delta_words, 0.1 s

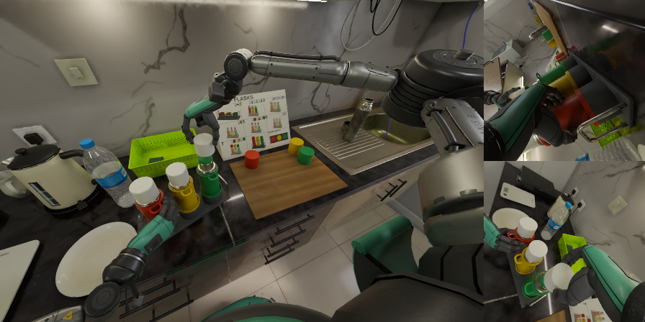R -108 269 389, 0 100 0, -98 0 22, 51, tips 15 14 124, 23 79 126, 6 79 125, -10 43 56, -22 41 51. L -251 444 262, -49 17 85, -87 -1 -50, 61, tips 15 -9 124, 21 -84 126, 4 -85 125, -13 -85 122, -28 -84 109. Base. Head -23 40. Camera 550, 1 67 74, 100 -1 0

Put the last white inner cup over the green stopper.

R left 3 down 5 near 1 tipaway 0 close 15t501512499i499493499m500495499r500499500l501500501 L right 0 tipaway 0 close 15t501470495i500515499m500507499r501504499l500501500 B500500500
